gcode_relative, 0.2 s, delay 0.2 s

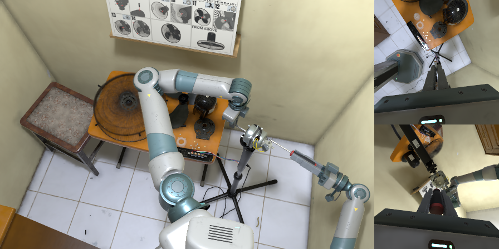R 564 174 992, -38 92 1, -69 -29 66, 29. L 440 419 988, 0 0 -100, 92 38 0, 7. Base. Camera -14 -29 2259, 21 39 -90, 85 -52 -3

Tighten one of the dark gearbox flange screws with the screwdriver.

T1 G91 G1 X0.2 Y-0.1 Z-0.5 A0.0 B0.0 C0.0 S19.1
T2 G91 G1 X0.0 Y0.0 Z0.0 A0.0 B0.0 C0.0 S0.1
